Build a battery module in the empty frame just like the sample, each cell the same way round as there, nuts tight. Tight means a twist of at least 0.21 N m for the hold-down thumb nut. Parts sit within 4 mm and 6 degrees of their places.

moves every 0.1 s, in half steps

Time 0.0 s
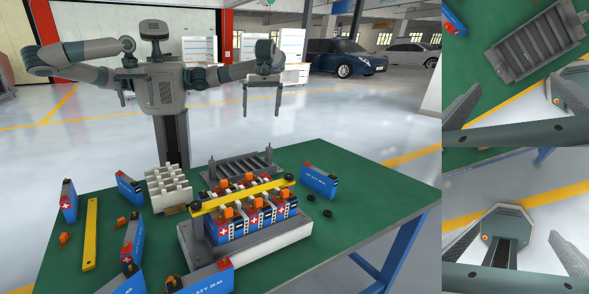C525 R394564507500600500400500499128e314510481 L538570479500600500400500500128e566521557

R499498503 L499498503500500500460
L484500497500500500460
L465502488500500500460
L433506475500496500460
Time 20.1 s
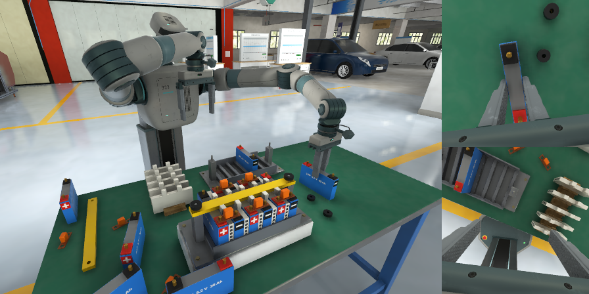C525 R471564460500600500424500435128e428510389 L590618431500600500413500450027e573532513

L498496501500500500490
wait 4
L499476503
L495452504
L482420510
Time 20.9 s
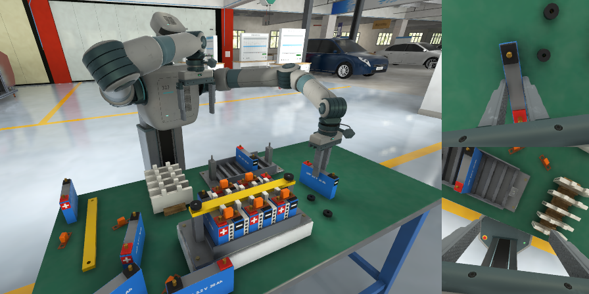C525 R471564460500600500424500435128e428510389 L590616431500600500413500450027e573531514

L462396518e501440523
L437396533500502500500e505436534
L413408544500504500500e506436546
L398430556500506500500e508444550
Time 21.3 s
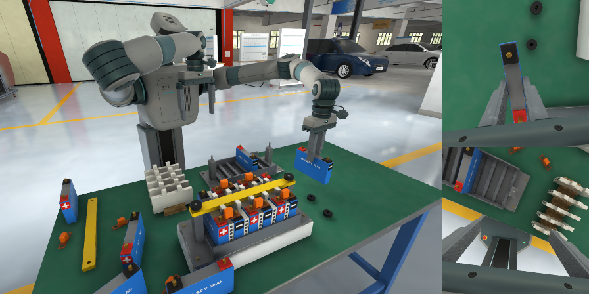C525 R471564460500600500424500435128e428510389 L581600435500600500413500451027e574520520

L392444562e508454552
L393452572501504502500e509462554
L395454580501504502500e508464556
L403454590501506502500e507466563
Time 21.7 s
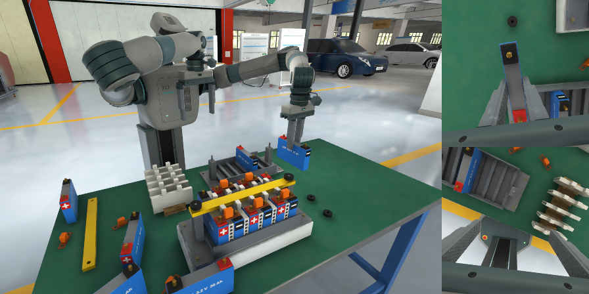C525 R471564460500600500424500435128e428510389 L564592447500600500412500453027e576512531

L410456598e507468567
L418460606500504500500e509476573
L428466609500504500500e507480575
L437488604e507490569
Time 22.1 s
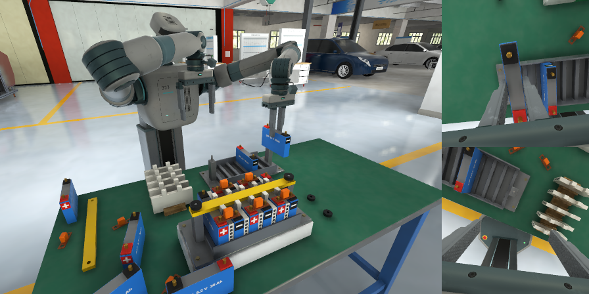C525 R471564460500600500424500435128e428510389 L551587461501600499410500456027e577507544

L445514591503504501500e509504556
L457548570e513524534
L471568547503504501500e512536513
L483570526e513540502
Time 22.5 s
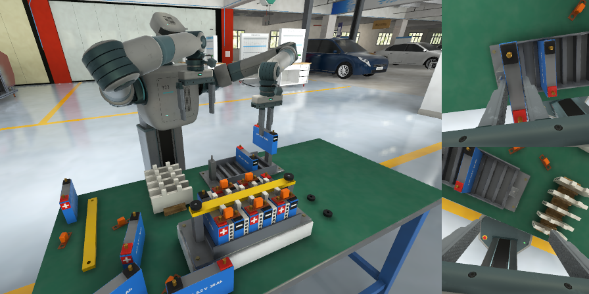C525 R471564460500600500424500435128e428510389 L543591476501600500409501457027e579510551

L489554512e509530495
L494530506e504518494
Le503510495
hold
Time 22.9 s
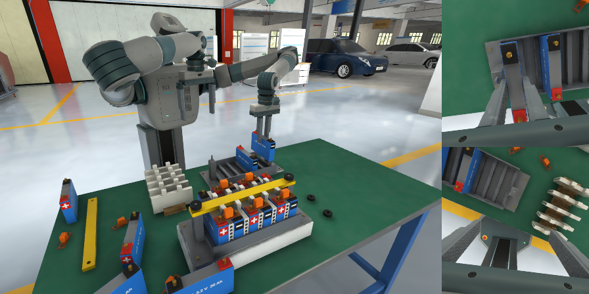C525 R471564460500600500424500435128e428510389 L542600478500600500409500458027e580514551

hold
hold
hold
L497506499
L497516497
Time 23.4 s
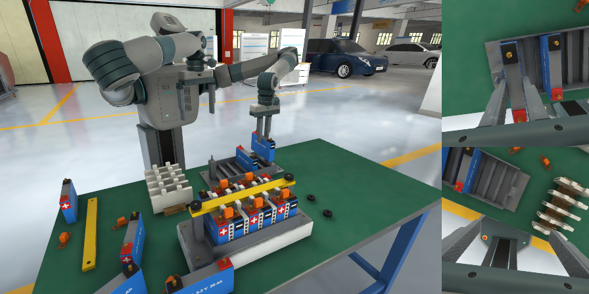C525 R471564460500600500424500435128e428510389 L542600478500600500409500458027e581514551

L497522497
L497520497e500508487
L497518497e501508491
L496518499e502510493
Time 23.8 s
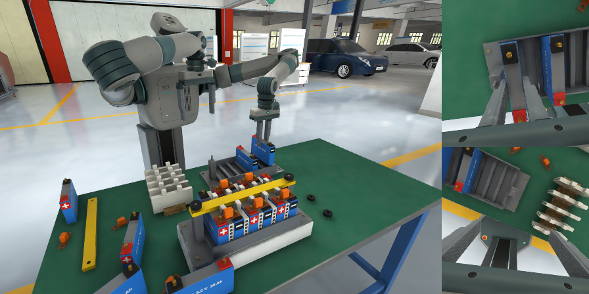C525 R471564460500600500424500435128e428510389 L542605477500600500409500458027e581516549

L496524501e504518492
L496530501e503516491
L498534501
L498532501
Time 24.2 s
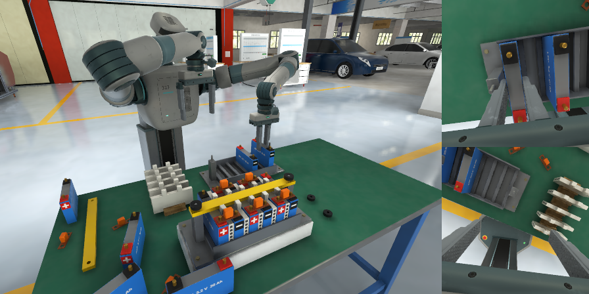C525 R471564460500600500424500435128e428510389 L542611477500600500409500458027e581519548

L498526501
L496518501
L496510501
hold
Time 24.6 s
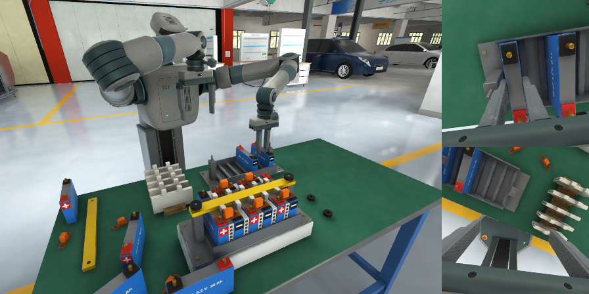C525 R471564460500600500424500435128e428510389 L542615477500600500409500458027e582521547

hold
hold
R491504478500500500460 L498498501498500501510
R485508452500502500460 L498494501498500501505
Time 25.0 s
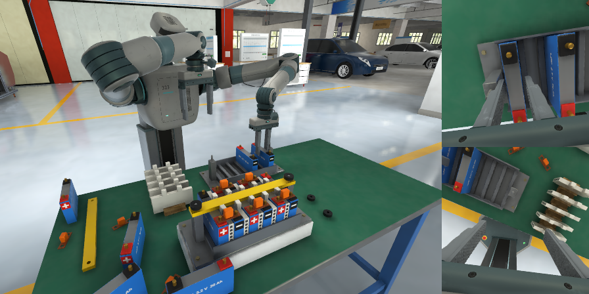C525 R471564458500600500424500435093e427510388 L542615477500600500409500458036e582522547

R474514418500510500460 L498478501
R467520391500518500462 L498458501
R461522372500528500500e376548454 L496426499
R459524366500534500500e362530462 L498402501
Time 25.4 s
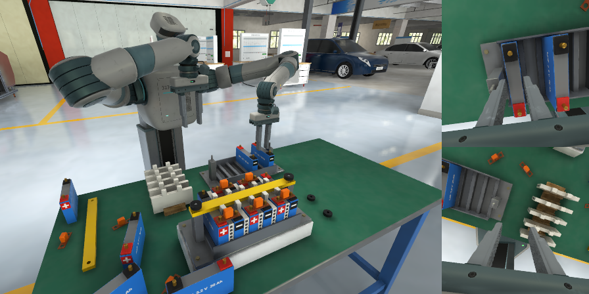C525 R466568440499600501417500444050e412518381 L542608477500600499409499458032e582519549

R459524364498540501500e359514474 L513396502
R459524364497544499500e369518483 L535408504
R461524365497544499500e383526489 L569432507
R463524365497546499500 L599452508
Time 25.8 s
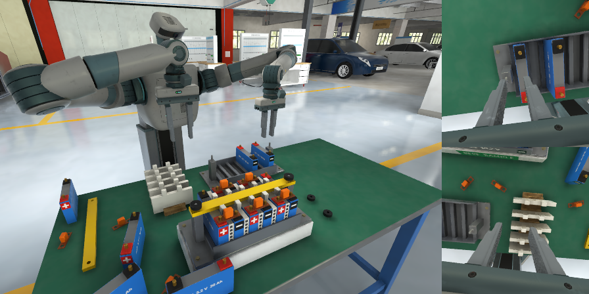C525 R460572417500600501406500466050e389521377 L549593478500600499409499458032e580512555

R463524363498544501500 L621474510
R461524364498544501500 L629486509502500499500e504512539
R461524365498544501500 L633496510
R461524365498546501500 L633502510
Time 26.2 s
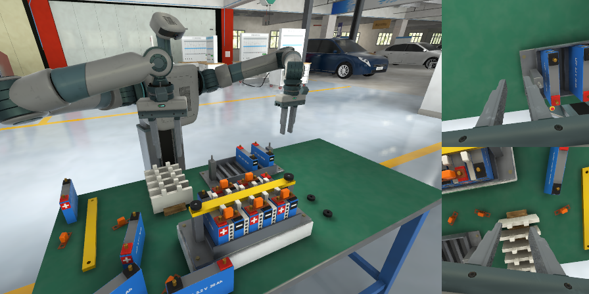C525 R453576393500600501400500491050e373527377 L571591479499600500409499458032e581514563

R461524364498546501500 L633506510
R461524364498546501500e458518505 L631510511
R461524364497544499500e464516505 L627510510
R461524365497544499500e476512503 L614510508
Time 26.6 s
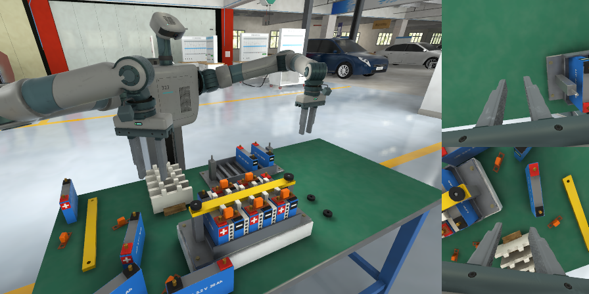C525 R447581370500600501402500518050e365531378 L593592480499600500409499458032e582518565

R461524365497544499500 L590508507
R463526365498546501500 L564506505
R463530365496546501500 L537504503
R466532366496544501500
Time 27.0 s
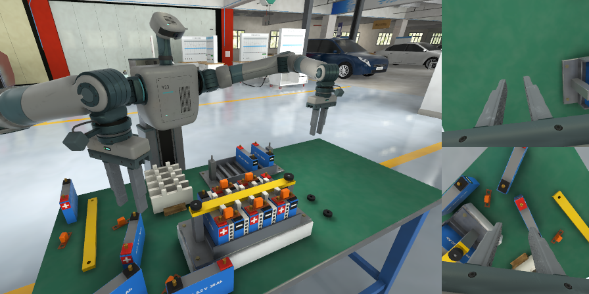C525 R441585350500600501409499541050e362533378 L603594481499600500409499458032e582520564

R464538369496542501500
R466546372497540499500
R469556384497532499500
R475564401497524499500
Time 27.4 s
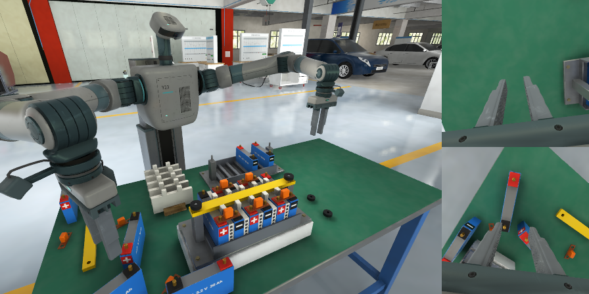C525 R435594326500600502422499562050e366536377 L604594481500600500409500458032e582520564

R484562430
R491554459496506501500
R501532483
hold
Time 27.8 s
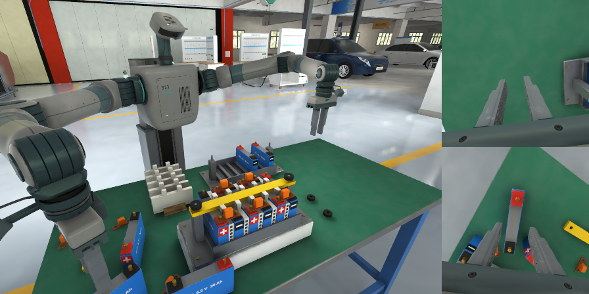C525 R433603318500600501424499565050e370540376 L604594481500600500409500458032e582520564

hold
R501498502
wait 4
R499496504
hold
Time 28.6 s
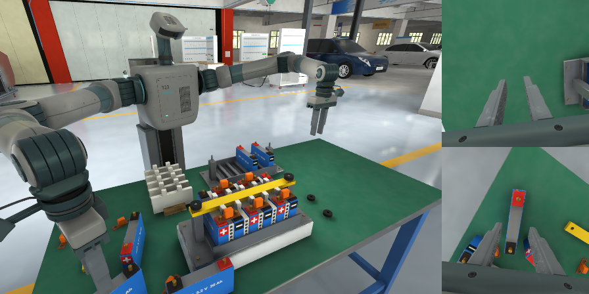C525 R433603318500600500424500565050e370541376 L604594481500600500409500458032e582520564

hold
R499496503
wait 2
R501520502
R503542501499502498500
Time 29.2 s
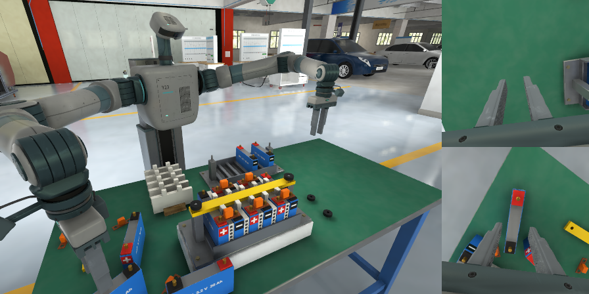C525 R433603318500600500424500565050e370541376 L604594481500600500409500458032e582520564

R504564501
R502570499
R500560500
R501544502500500500500
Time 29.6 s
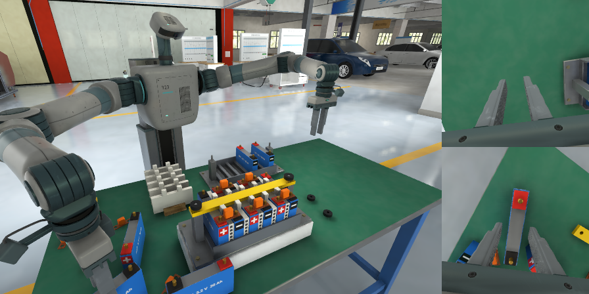C525 R434614318500600500425500566050e371546376 L604594481500600500409500458032e582520564

R499524503
R499512503500500500460
R499502503500500500460e506494500
R499496503500500500460e506496500
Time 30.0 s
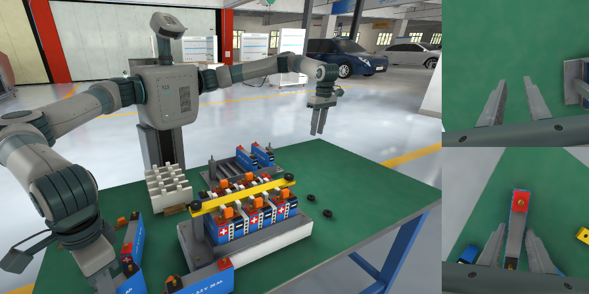C525 R434618318500600500425500566027e371547376 L604594481500600500409500458032e582520564

R501494502500500500474e510496499
hold
hold
R499494503
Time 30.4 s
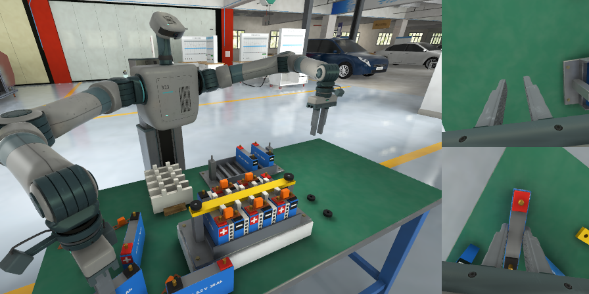C525 R434618318500600500425500566027e371546376 L604594481500600500409500458032e582520564

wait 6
R499492503
R499490503
hold
hold
hold
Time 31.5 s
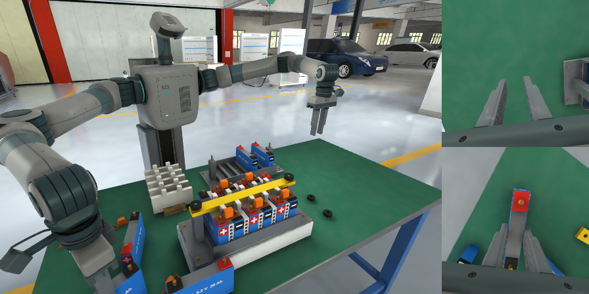C525 R434618318500600500425500566027e371546376 L604594481500600500409500458032e582520564

hold
R499472504
R500448506
R504412513500498500500
R510384524500494500500
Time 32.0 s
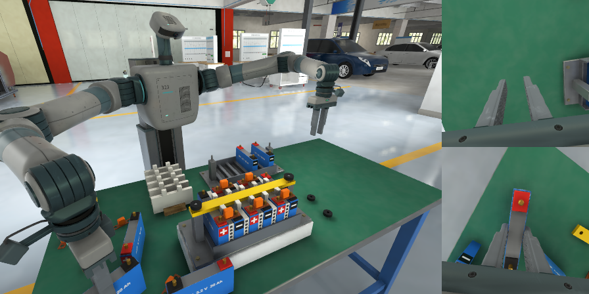C525 R434612318500600500425500566027e370544376 L604594481500600500409500458032e582520564

R518372545500488500500
R526376563499482498500
R534390581499478498500
R541402594500474500500
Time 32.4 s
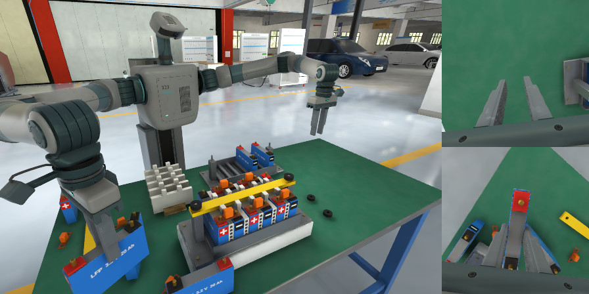C525 R438592327500600500419500559027e368536377 L604594481500600500409500458032e582520564

R544416606500472500500
R549428613500470500500e511470501
R551438620500470500500e513470502
R552446622502468499500 Le498496494
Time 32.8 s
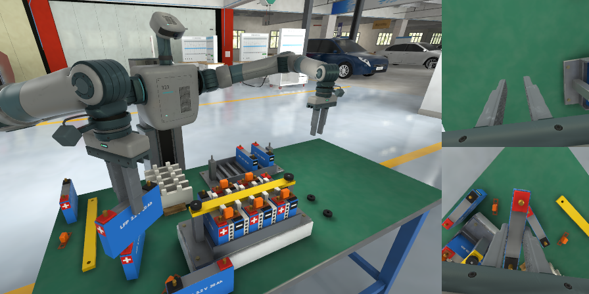C525 R446579345500600499410501544027e368531377 L604594481500600500409500458032e582520564

R553454626502468499500
R553458626502468499500
R553466628500470500500
R553468628500470500500
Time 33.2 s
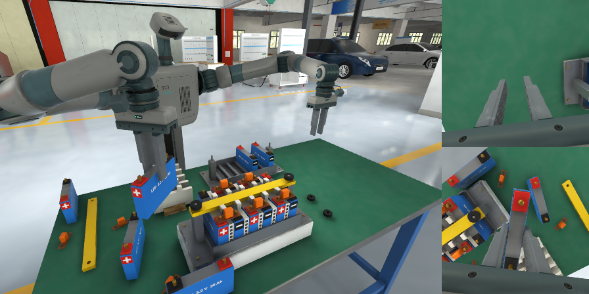C525 R454573366500600500404500527027e372527377 L604594481500600500409500458032e582519564

R557472631502470499500e554478498
R554474630502470499500e559460502
R555478632502470499500e564456505
R555482632500470500500e573460506
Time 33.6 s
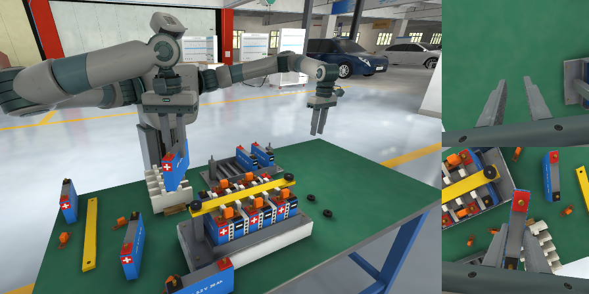C525 R462570384500600500401500513027e381521377 L604594481500600500409500458032e582519564

R555484632500470500500e582472505
R557486631502468499500e591474509
R555490632502468499500e596476511
R554492630502470499500e602478516
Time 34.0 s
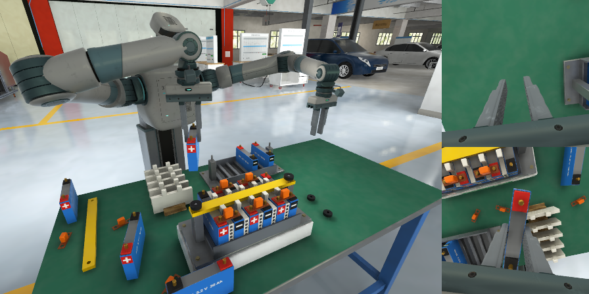C525 R472567406500600499400500495027e395516379 L604594481500600500409500458032e582519564

R554496630502470499500e607482520
R554502630500470500500e611484525
R554510630500470500500e615488531
R551518628500470500500e616496534
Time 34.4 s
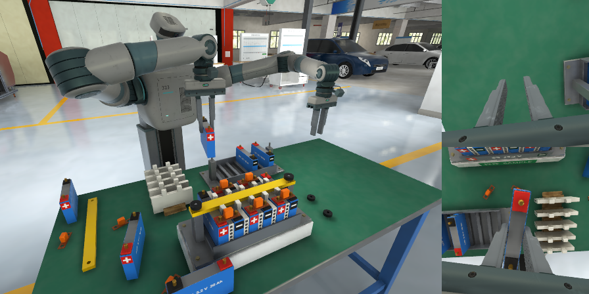C525 R482568430500600499403500475027e413513383 L604594481500600500409500458032e582519564

R550532623502472499500e612508536
R545550616502476499500e608520537
R536572593502482499500e594538531
R527592571502488499500e574550522
